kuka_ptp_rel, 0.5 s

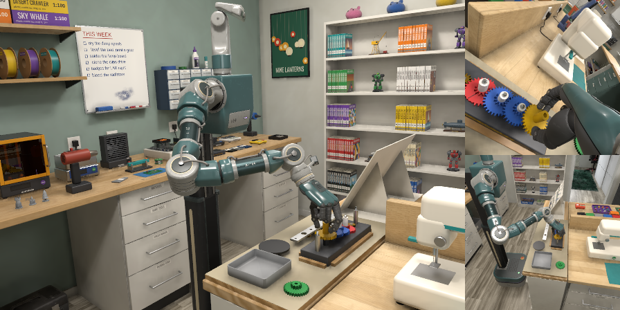R joints 31 45 -45 109 24 -74 52, 543 -181 103, -1 -1 -100, 100 -9 -1, 32, tips 15 23 124, 23 71 125, 6 71 125, -10 40 66, -21 39 60. Torso joints 837. Base. Camera 990 -1192 550, -59 78 -20, 80 60 -5

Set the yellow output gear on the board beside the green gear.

PTP_REL {A1 -0.04, A2 -0.03, A3 -0.03, A4 -0.22, A5 -0.04, A6 0.21, A7 -0.05}
GRIP(16.3)
SET_thumb({thumb_x -0.1, thumb_y 10.2, thumb_z 0.1})
SET_index({index_x 0.0, index_y -10.3, index_z 0.0})
SET_middle({middle_x 0.0, middle_y -11.1, middle_z 0.0})
